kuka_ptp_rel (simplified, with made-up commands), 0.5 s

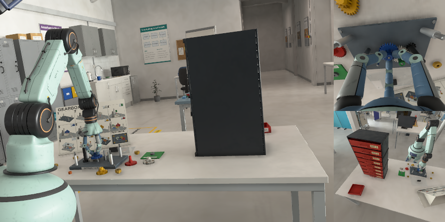R joints -31 30 110 -10 31 -40, 372 239 69, 0 0 -100, 19 98 0, 17, tips 0 -15 146, 14 8 146, -15 8 147. Torso joints 205. Base. Camera -524 -1008 472, 75 64 -16, 63 -77 -12

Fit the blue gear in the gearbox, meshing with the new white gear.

PTP_REL {A1 -0.04, A2 0.47, A3 -0.06, A4 -0.42, A5 -0.26, A6 -9.42}
GRIP(2.1)
SET_middle({middle_x -1.1, middle_y 0.8, middle_z 0.6})
